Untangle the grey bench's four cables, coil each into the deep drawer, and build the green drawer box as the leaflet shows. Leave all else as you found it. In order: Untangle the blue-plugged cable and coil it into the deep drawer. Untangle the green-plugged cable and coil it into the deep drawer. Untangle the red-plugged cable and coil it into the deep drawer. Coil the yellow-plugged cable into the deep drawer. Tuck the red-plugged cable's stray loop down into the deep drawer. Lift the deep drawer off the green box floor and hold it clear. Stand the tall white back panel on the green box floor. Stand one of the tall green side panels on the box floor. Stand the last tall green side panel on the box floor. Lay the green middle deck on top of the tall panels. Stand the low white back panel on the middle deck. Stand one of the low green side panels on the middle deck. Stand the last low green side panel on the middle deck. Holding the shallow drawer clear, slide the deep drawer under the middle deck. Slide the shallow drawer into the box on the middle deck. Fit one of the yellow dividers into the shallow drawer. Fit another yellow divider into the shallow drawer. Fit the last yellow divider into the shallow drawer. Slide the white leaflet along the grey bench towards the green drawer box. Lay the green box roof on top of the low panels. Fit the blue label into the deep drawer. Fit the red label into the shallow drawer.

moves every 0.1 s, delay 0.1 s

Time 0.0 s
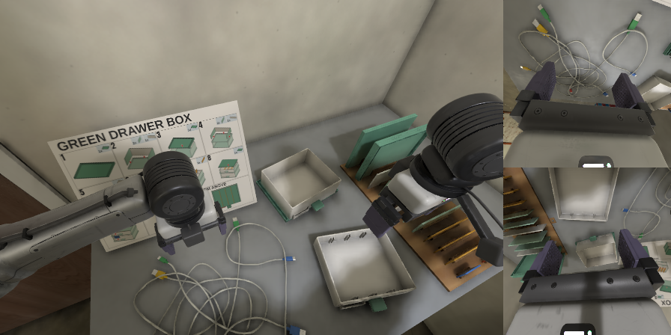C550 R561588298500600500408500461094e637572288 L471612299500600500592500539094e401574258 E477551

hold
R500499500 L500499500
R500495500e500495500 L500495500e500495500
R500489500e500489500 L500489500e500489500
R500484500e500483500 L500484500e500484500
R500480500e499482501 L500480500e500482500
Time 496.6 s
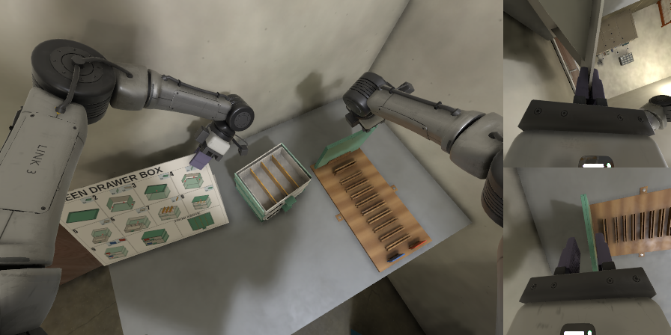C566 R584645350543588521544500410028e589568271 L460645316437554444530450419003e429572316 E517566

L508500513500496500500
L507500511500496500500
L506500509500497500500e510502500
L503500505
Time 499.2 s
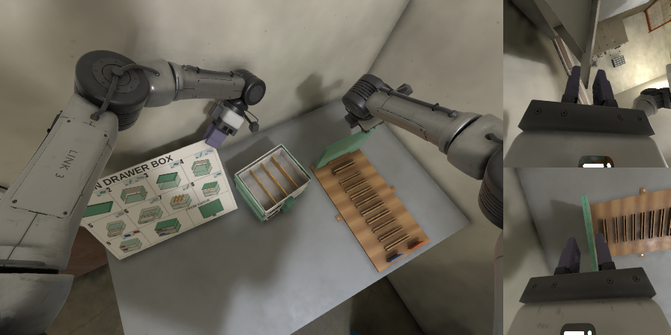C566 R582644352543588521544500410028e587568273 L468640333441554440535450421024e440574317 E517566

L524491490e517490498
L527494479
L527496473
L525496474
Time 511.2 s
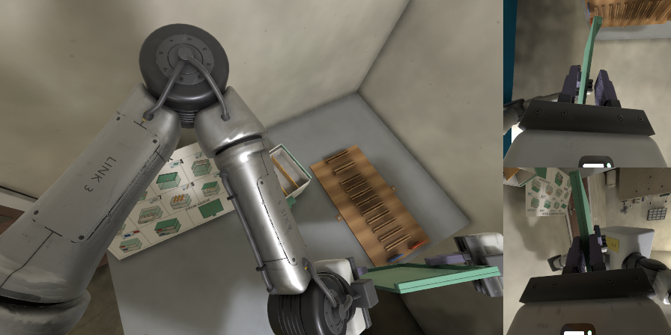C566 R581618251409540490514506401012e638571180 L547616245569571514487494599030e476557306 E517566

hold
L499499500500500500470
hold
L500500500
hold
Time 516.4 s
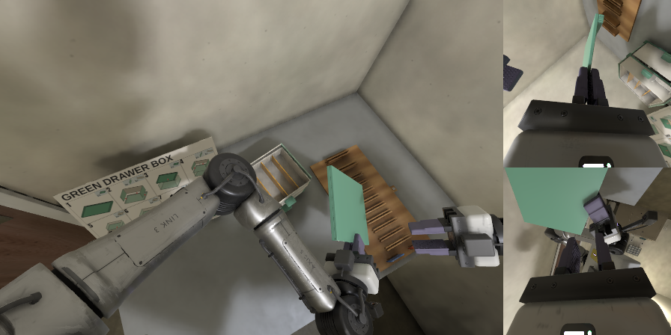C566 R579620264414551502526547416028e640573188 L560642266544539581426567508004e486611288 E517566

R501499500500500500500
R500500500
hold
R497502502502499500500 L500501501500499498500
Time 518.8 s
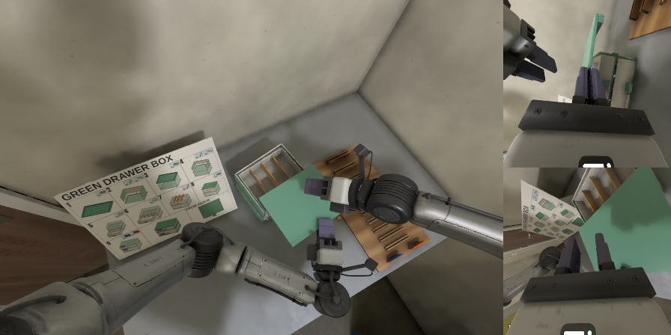C566 R533637299437568538576565511028e626578234 L546656281508507599505600492004e465646262 E517566

R479508517513493489500
R479508517513493490500
R479509516513494490500
R479508516513494489500
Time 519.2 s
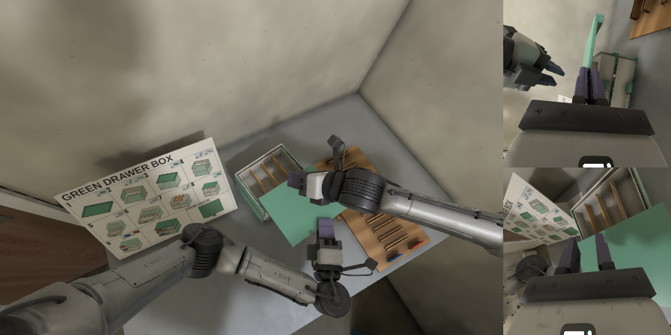C566 R524641306443569544582548531028e618584244 L546656281508507599505600493004e466646262 E517566

R479508517512493488500
R479508517511493488500
R480509517511493488500
R480509516511493488500
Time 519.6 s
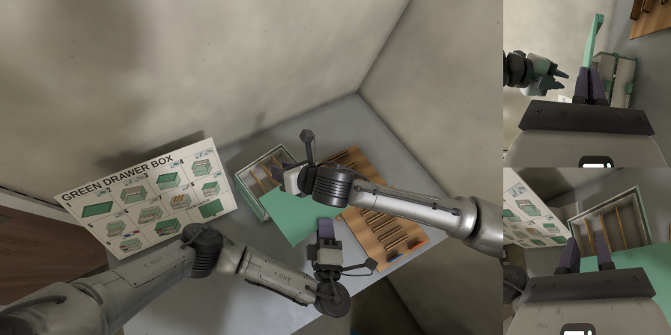C566 R515645314451570551585526546028e609588254 L546656281508507599505600493004e466646262 E517566

R480508515510493488500
R483506513509494490500
R487504510507496492500
R492503506505497495500
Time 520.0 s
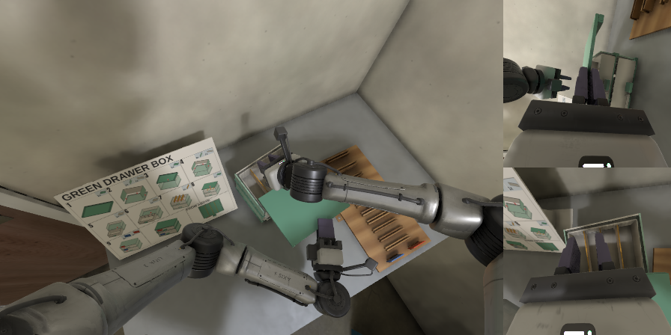C566 R507648320457570557582504557028e599590262 L546656281508507599505600493004e466646262 E517566

R496501503
R499501501500500499500 L500500500
hold
hold
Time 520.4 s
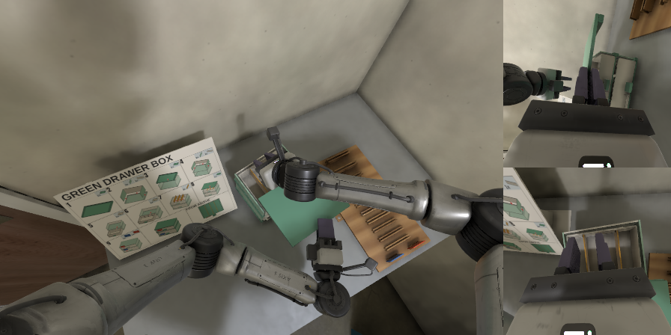C566 R505649321458570558581500558028e596590264 L546656281508507599505600492004e465646262 E517566

hold
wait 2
L494501508e491504499
L488503517e482508498
L484504522e477510497
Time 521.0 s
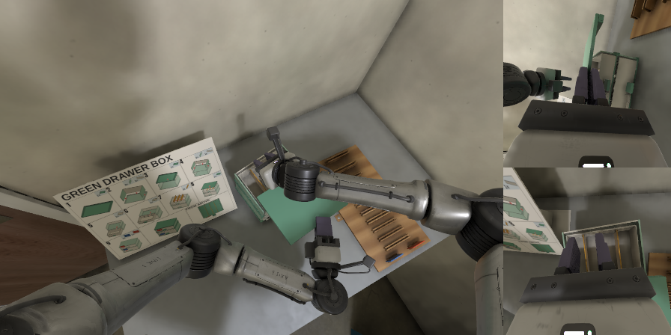C566 R505649321459570558581500558028e595590264 L545656284508507599505600492004e464647262 E517566

L482505524e477508500
L482505525
L481505526
L482504526
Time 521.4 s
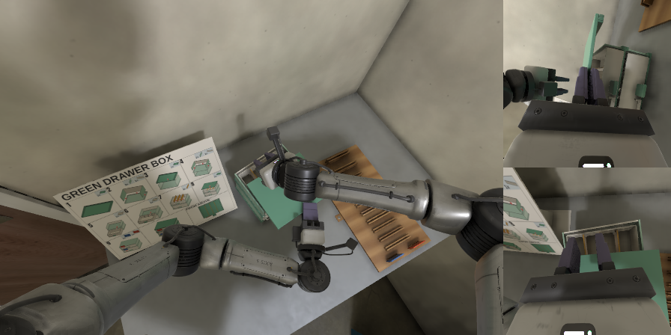C566 R505649321458570558581500558028e596590264 L537658294508507599505600492004e454649262 E517566

L482505525
L484506521
L487505517
L491504513
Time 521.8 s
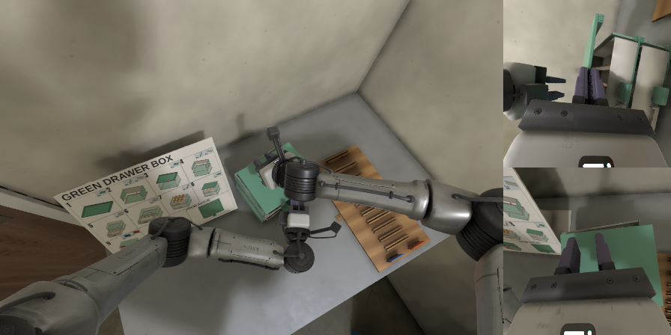C566 R505649322458570558581500558028e596590264 L529661304508507599505600492004e446649267 E517566

L494503509
L497502505
hold
L500500500
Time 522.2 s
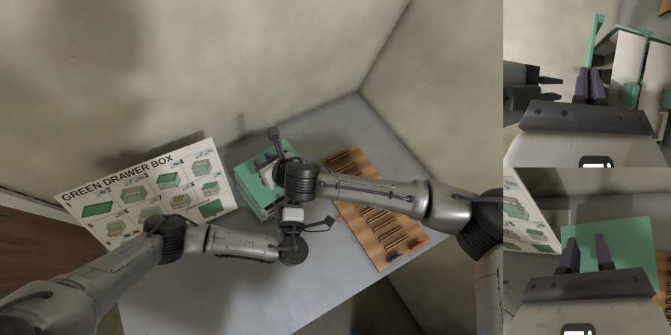C566 R505649321458570558581500558028e596590264 L527662308508507599505600492004e443648269 E517566

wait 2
L500500499500499500500
L500500498500497500500
L501500498501497500500
L501500499501497500500
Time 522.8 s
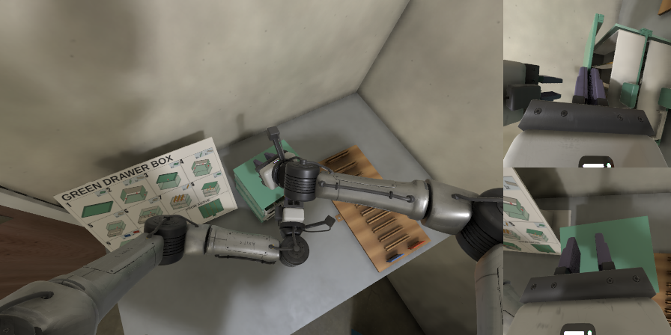C566 R505649321458570558581500558028e596590264 L527662307506507600505600492004e444649268 E517566

hold
hold
hold
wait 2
L500502500
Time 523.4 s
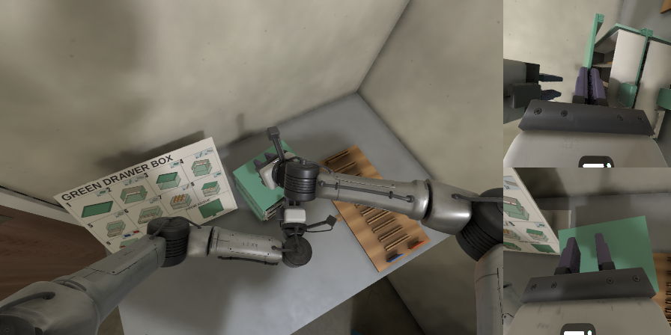C566 R505649321458570558581500558028e596590264 L527662307504507600506600493004e445649267 E517566

L500505500
L500507500e501499502
L500506500
L500504500
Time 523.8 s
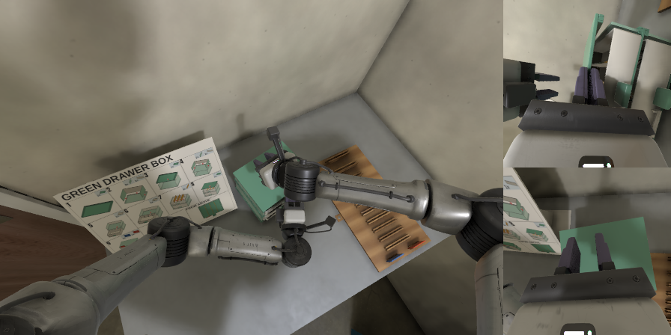C566 R505649321458570558581500558028e596590264 L527664307503507600506600493004e445649267 E517566

hold
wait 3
L500500500500500500510
L500500500500500500508
hold
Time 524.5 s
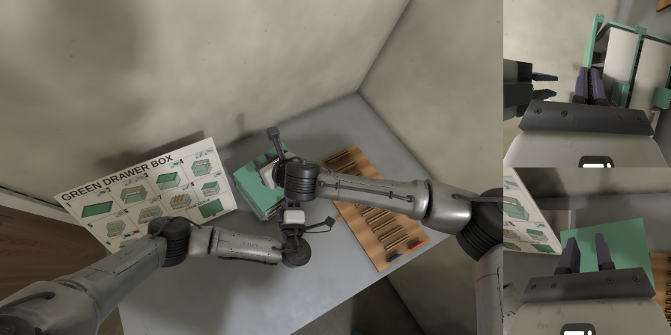C566 R505649321458570558581500558028e596590264 L527665307504507600505600493004e445649267 E517566

hold
hold
hold
L501498499
